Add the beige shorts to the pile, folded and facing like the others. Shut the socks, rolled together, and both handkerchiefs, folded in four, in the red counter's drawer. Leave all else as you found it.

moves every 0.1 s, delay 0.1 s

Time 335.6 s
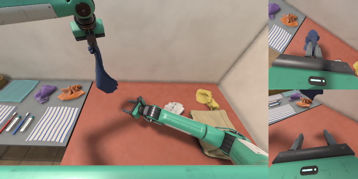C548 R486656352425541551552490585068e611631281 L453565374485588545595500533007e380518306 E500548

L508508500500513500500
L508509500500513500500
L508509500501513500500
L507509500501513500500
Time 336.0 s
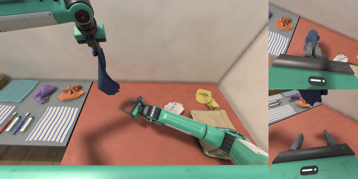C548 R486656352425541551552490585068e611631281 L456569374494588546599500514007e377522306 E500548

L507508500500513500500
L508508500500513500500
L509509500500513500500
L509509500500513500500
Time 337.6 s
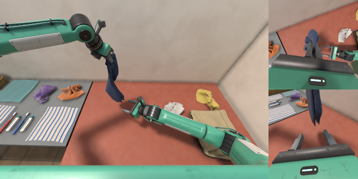C548 R486655352425542551552490585068e611631281 L470586376527588539582500442007e374537309 E500548

L504503499500505500500
L503502499500504500500
hold
hold
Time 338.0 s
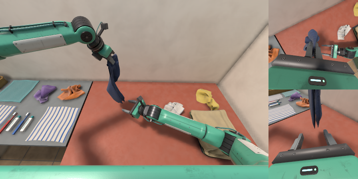C548 R486655352425541551552490585068e611631281 L471588376530588536577500436007e375538310 E500548

hold
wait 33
L502499497
L504500496
L506500495
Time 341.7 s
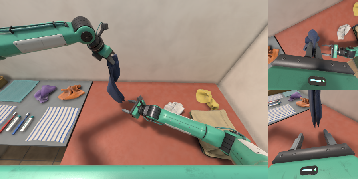C548 R486655352425541551552490585068e611631281 L472588376530588536577500436007e375538310 E500548

L507500494
L509500492
L511500490
L513500489e506495504
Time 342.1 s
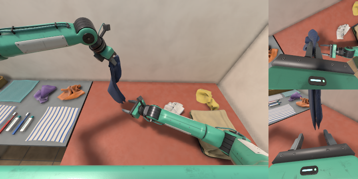C548 R486655352425541551552490585068e611631281 L474588374530588536577500436007e376538310 E500548

L514500488
L515500488
L515500488
L515500488
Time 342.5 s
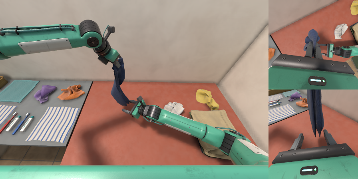C548 R486656352425541551552490585068e611631281 L480589370530588536577500436007e378536312 E500548

L514500488
L513500489
L511500490
L509500491
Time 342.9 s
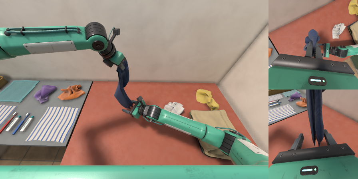C548 R486656352425541551552490585068e611631281 L486590365530588536577500436007e382536314 E500548

L508500493
L506500495
L504500496
L502499497
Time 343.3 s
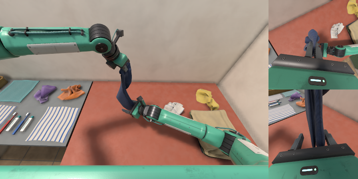C548 R486656352425541551552490585068e611631281 L489590363530588536577500436007e384535316 E500548

hold
hold
hold
hold
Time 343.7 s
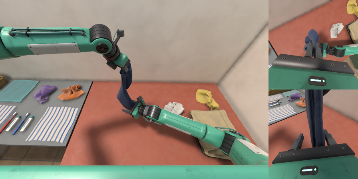C548 R486656352425541551552490585068e611631281 L490590362530588536577500436007e384535316 E500548

hold
L500500499
hold
hold
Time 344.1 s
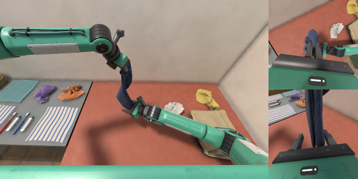C548 R486656352425541551552490585068e611631281 L490590362530588536577500436007e384535316 E500548

hold
hold
R500499499500500500460
R500499499500500500460
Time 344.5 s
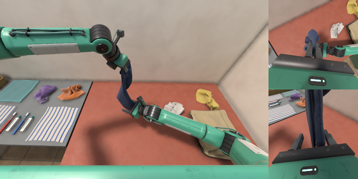C548 R486656352425541551552490585068e611631281 L490590362530588536577500436007e384535316 E500548

R500499499500500500460
R500499499500500500460
R500499499500500500473
hold
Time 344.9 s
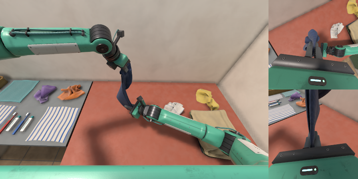C548 R486656352425542551552490585004e611631281 L490590362530588536577500436007e384535316 E500548

hold
hold
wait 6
L499499498
L498499496500499500500
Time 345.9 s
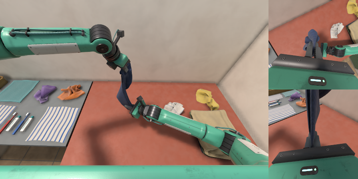C548 R486656352425542551552490585004e611631281 L490590362530588536577500436007e384535316 E500548

L495499492499497501500
L493500488498494501500
L491502485497493501500e497494496
L488504482496491502500
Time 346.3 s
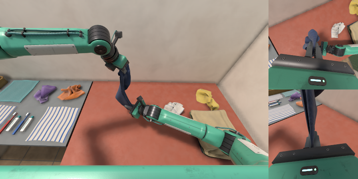C548 R486656352425542551552490585004e611631281 L487590359527589536581499441007e383535315 E500548

L486505479495489502500
L486506479495488502500
L486507479495488502500
L487509480495488503500
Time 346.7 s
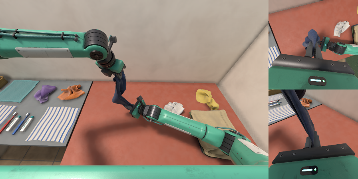C548 R486655352425542551552490585004e611631282 L481593351519592534589498455007e381532313 E500548

L489510480495488503500
L490510481495488502500
L491511481495488502500
L491511481495488502500
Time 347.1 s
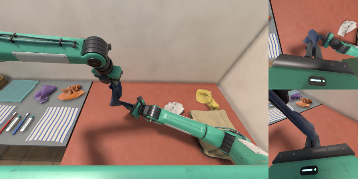C548 R486655352425542551552490585004e611631282 L476598343510595529596499472007e380532312 E500548

L493512482495488501500e503501502
L494514483495488500500e502503502
L494516483495488500500e500506502
L494519483495487500500e500509503
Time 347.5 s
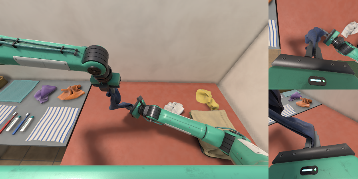C548 R486656352425542551552490585004e611631282 L473604336504597524599499490007e380533313 E500548

L495521484496487500500e500511504
L495523485496488500500e501512504
L496524485495488499500e502514504
L497526485495487499500e500514504
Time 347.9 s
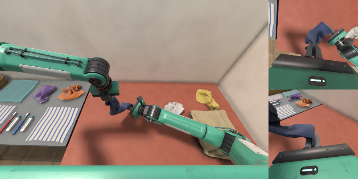C548 R486656352425542551552490585004e611631282 L470613330500598517600499508007e381537314 E500548

L497526486496488500500
L498524488496490500500
L499520490496491500500
L499515493498493500500
